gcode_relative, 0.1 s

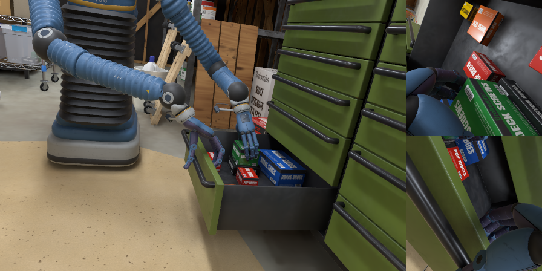R 797 395 293, 41 1 -91, -1 100 1, 68, tips 15 -2 144, 23 81 142, 6 82 142, -11 82 137. L 569 628 268, -11 29 -95, -99 1 12, 116, tips 14 26 139, 23 -104 142, 6 -105 142, -10 -104 137. Camera 1689 177 692, -92 22 -31, 19 97 13

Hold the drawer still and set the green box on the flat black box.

T1 G91 G1 X-0.1 Y0.2 Z0.0 A0.0 B0.0 C0.0 S52.9
T2 G91 G1 X-0.2 Y0.0 Z0.4 A0.0 B0.0 C0.0 S115.2
T2 M100 (index) 0.0 -1.0 0.0
T2 M100 (middle) 0.0 -1.2 0.0
T2 M100 (ring) 0.0 -1.0 0.0
